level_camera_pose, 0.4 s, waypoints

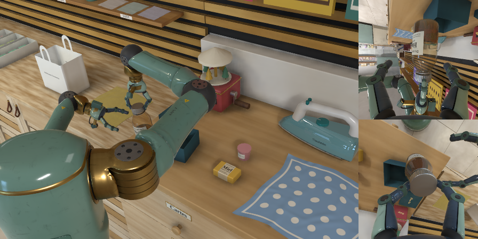R -176 661 972, -2 100 1, -98 -3 20, 32, tips 0 -15 96, 0 29 97. L -242 706 971, 91 34 -22, 24 0 97, 77, tips 0 44 96, 0 -43 96. Camera 877, -5 59 80, 100 8 0
R456665493498600501402497520032t500500500i500500500 L440677493591534478524500597077t500500500i500500500

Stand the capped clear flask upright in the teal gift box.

R473666499491599504402490520017t500528482i500454474 L425671495591534478524500597081t500502500i500497500
